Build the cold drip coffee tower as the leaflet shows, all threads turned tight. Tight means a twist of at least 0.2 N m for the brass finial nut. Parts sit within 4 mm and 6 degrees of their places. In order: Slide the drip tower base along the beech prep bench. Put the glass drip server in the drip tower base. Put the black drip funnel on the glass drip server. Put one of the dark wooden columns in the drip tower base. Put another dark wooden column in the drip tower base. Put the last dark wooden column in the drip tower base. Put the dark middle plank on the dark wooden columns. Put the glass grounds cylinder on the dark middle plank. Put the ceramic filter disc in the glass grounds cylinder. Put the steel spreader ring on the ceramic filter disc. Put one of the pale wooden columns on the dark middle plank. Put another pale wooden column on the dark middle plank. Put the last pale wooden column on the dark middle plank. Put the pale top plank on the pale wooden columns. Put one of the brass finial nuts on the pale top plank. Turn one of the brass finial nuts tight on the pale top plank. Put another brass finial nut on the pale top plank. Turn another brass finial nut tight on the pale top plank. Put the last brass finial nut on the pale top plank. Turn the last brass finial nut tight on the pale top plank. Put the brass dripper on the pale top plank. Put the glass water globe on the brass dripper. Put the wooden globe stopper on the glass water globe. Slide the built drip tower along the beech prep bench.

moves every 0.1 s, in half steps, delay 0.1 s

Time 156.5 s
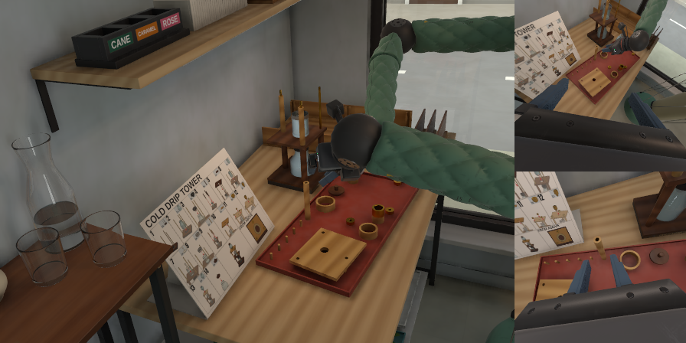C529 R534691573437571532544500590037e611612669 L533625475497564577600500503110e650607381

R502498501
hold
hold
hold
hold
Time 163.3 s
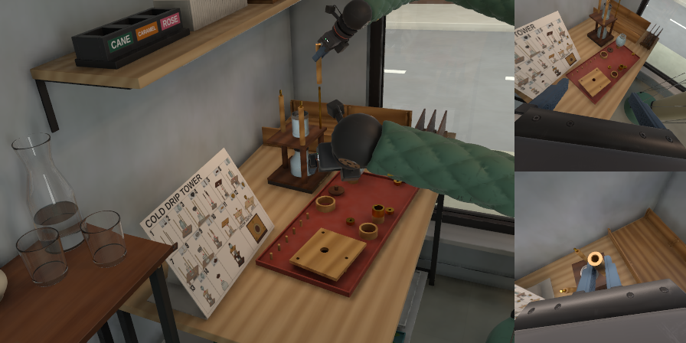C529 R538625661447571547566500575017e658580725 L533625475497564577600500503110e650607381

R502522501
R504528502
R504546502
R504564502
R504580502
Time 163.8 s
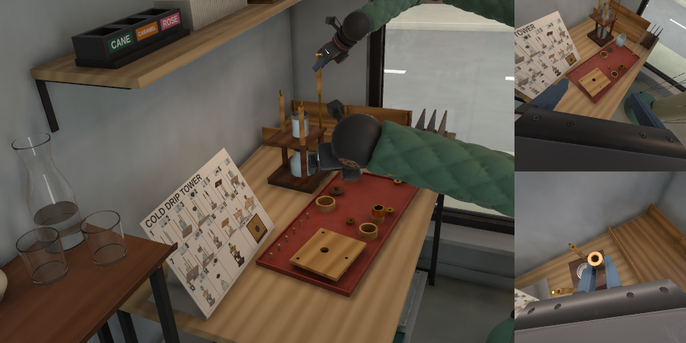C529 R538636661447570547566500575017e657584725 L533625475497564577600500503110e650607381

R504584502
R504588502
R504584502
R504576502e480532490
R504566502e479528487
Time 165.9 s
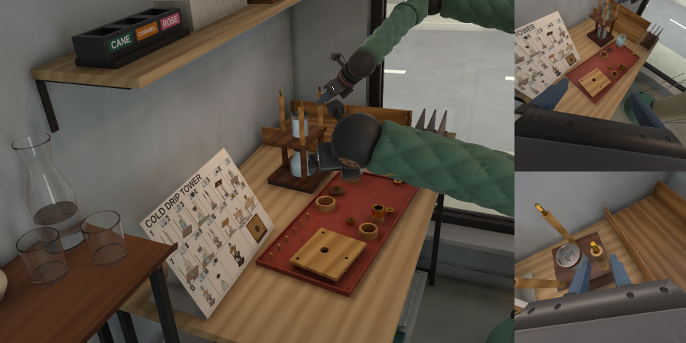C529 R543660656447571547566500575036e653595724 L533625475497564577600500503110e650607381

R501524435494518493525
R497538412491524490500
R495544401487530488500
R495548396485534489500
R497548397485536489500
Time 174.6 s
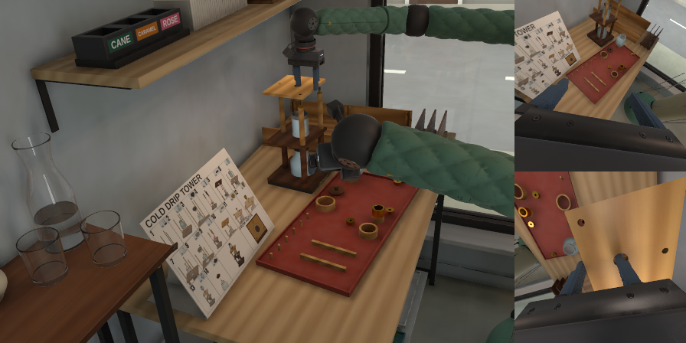C529 R529644646501600500414500552054e637609710 L533625475497564577600500503110e650607381

hold
R502498501
hold
hold
R504496502
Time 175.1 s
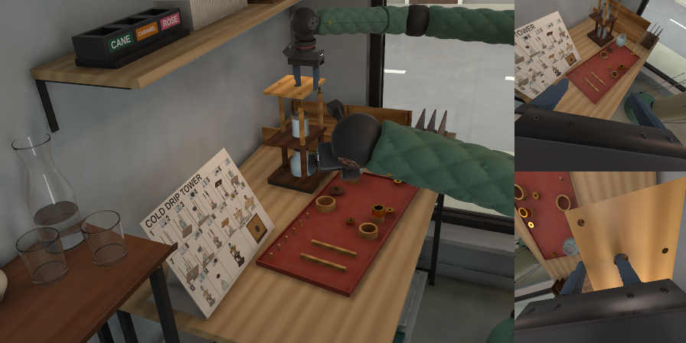C529 R529644646500600500414500552054e637610710 L533625476497564577600500503110e650607381

hold
hold
R504508502
R504518500499502502500
R504522500
R504516502
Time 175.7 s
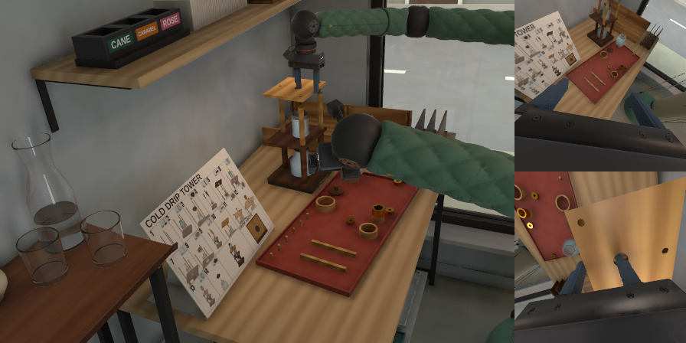C529 R529647646500600500415500553054e637611711 L533625476497564577600500503110e650607381

R504516502
R504516502
R504516502
R504514502
R504508502
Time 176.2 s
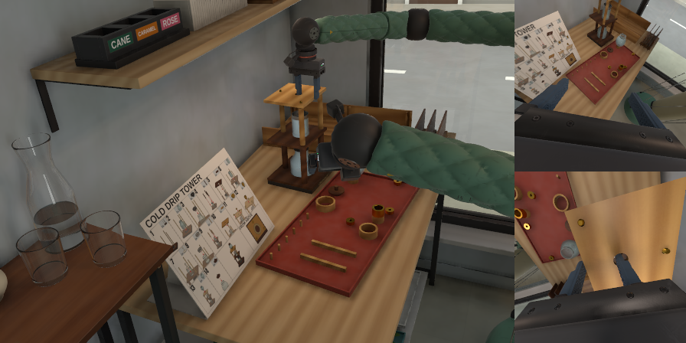C529 R529652646500600500415500552054e638614711 L533625475497564577600500503110e650607381

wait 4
R502498501
hold
hold
R504500502500500500510
R504500502500500500505
hold
hold
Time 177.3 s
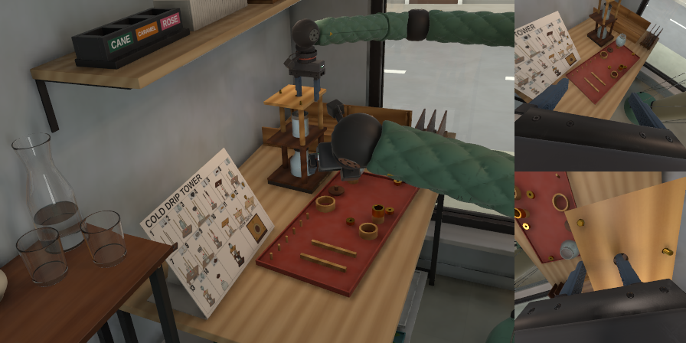C529 R529653645500600500415500552064e638614711 L533625475497564577600500503110e650607381

R502496501
hold
R504494502
R504480502
R504466502
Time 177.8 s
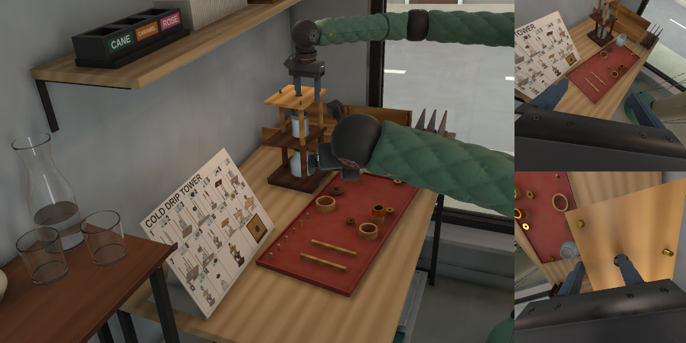C529 R529653645500600500415500552059e637614711 L533625475497564577600500503110e650607381

R509458493500498500500
R517460479500496500500
R533474451500494500500
R547494427500490500486
R554514410500486500500
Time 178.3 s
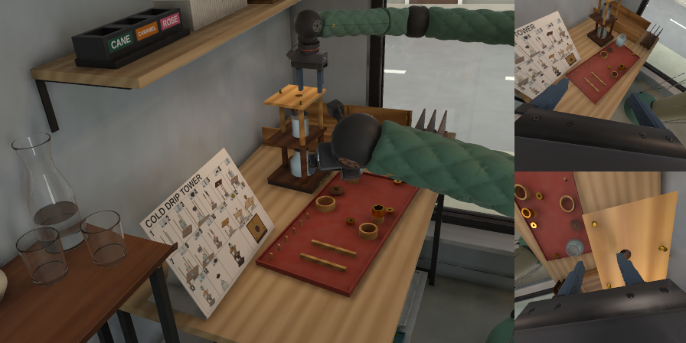C529 R533645638500600500413500550059e636611710 L533625475497564577600500503110e650607381

R552526405500484500500e474514470
R547540402500482500500
R537548405498480499500
R528562410498480499500
R522572416500480500500
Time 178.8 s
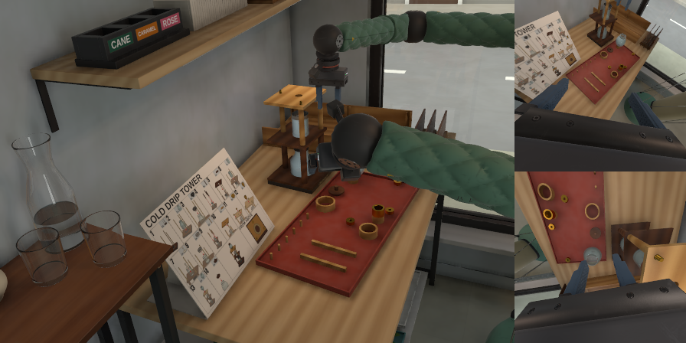C529 R544653615500600500407500537045e632615705 L533625475497564577600500503110e650608381

R517582423500478500500
R514588424498478499500
R511590431498478499500
R512594434500478500500
R513596436499480502500
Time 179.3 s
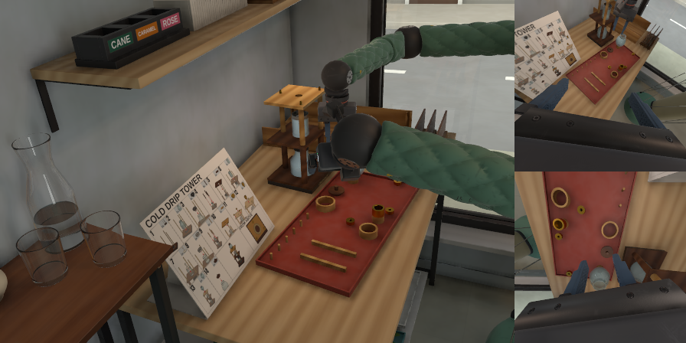C529 R547675595501600500402501518045e626626695 L533625475497564577600500503110e650608381

R514596439499480502500
R514592441500482500500
R515596441500484500500
R516592444499484502500e482546443
R517586449499486502500
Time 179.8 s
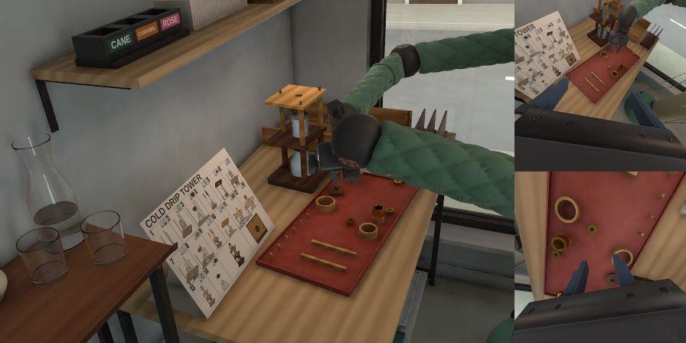C529 R551704576501600500400501500045e621641681 L533625475497564577600500503110e650607381

R515568459499490502500
R511546472500494500500
R507520488
hold
hold
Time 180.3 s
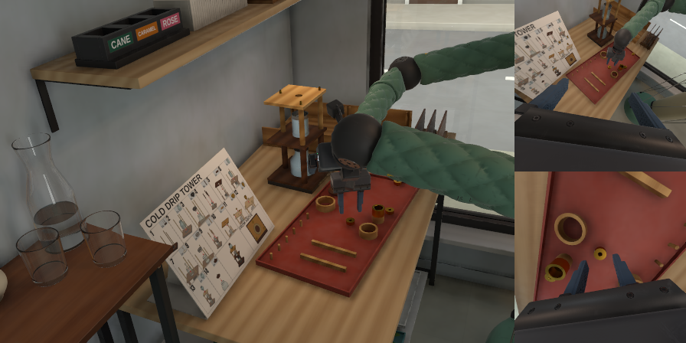C529 R553717568500600501400500493045e620647676 L533625475497564577600500503110e650607381

hold
hold
hold
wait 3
R502510501
R500524500497500501500
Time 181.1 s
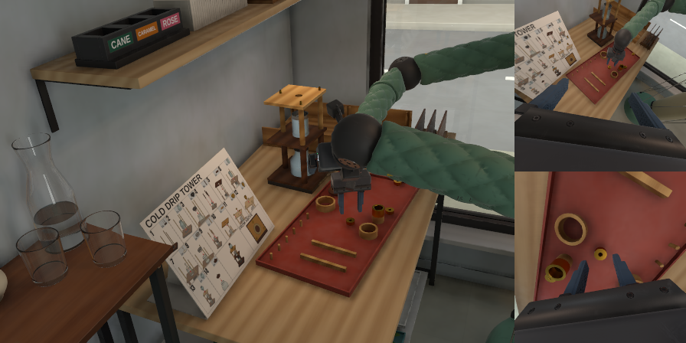C529 R553718568500600500400500493045e620647675 L533625475497564577600500503110e650607381

R501538503
R501540503
R504534502
R502524501
R502510501
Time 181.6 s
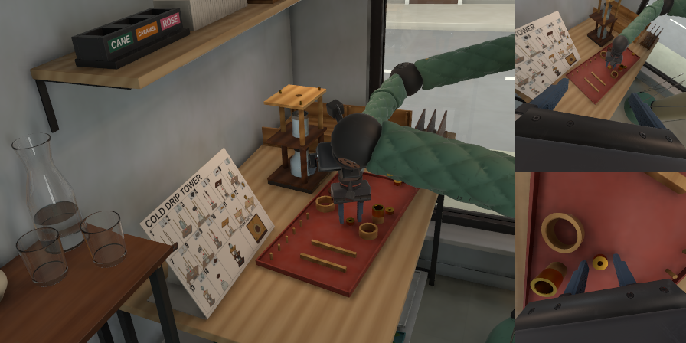C529 R553727568500600499400500493045e621651675 L533625476497564577600500503110e650607381

hold
hold
R501496503500500500470
hold
hold
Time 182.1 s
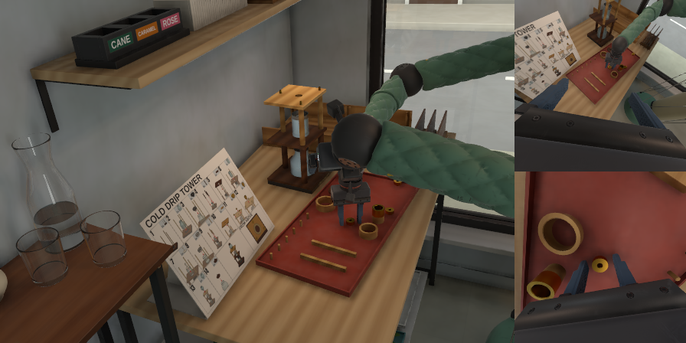C529 R553728568500600499400500493036e621652674 L533625475497564577600500503110e650607381

hold
hold
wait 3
R504472502
R504444502
R504414502
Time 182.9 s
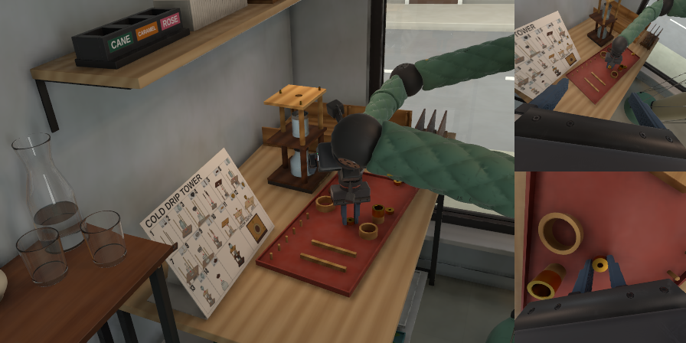C529 R553725568500600499400500493026e621650675 L533625475497564577600500503110e650607381

R508396501
R511388505
R515384506e487444505
R520382508500496500500
R523380512500488500500
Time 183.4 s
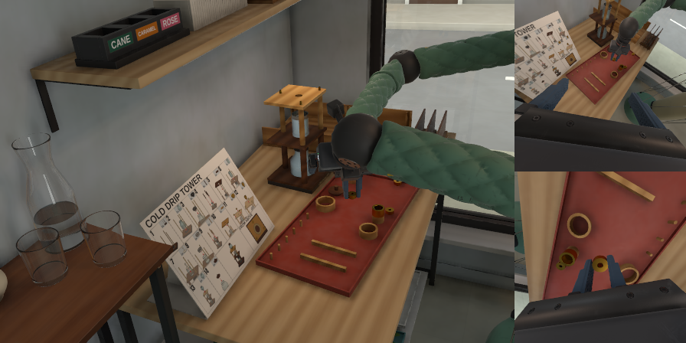C529 R555701569500600499400500493026e619639679 L533625475497564577600500503110e650607381

R530384517501470498500
R534390523501452498500
R535396532500442500500
R533404542500440500500
R524418553500440500500
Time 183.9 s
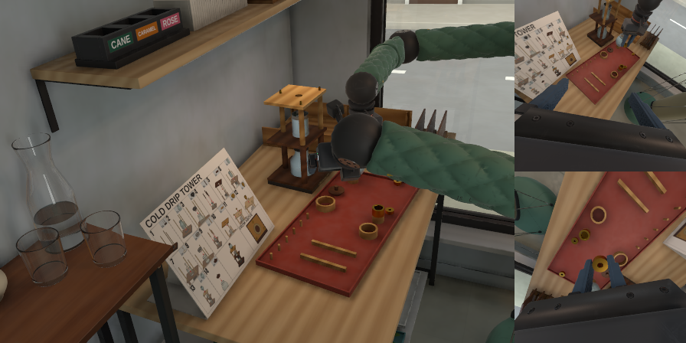C529 R562670575499600500409499458026e621621689 L533625475497564577600500503110e650607381

R514430560501438498500
R502442570501438498500
R490452572500438500500
R479464571500438500500
R473470571500438500500
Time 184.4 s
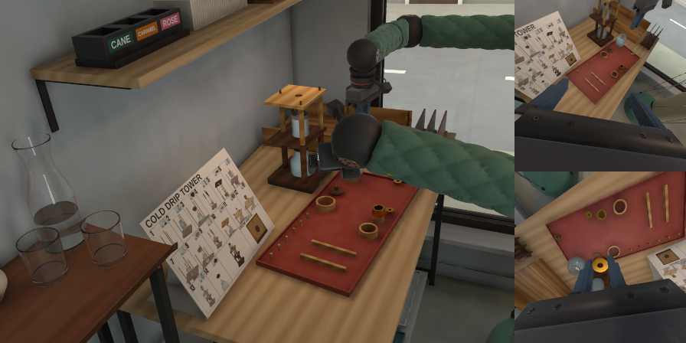C529 R563654591500600500445500416026e628614700 L533625476497564577600500503110e650607381

R467474569500438500500
R463478565502440501500
R462480562501440503500
R460482561499438502500
R458484561500438500500
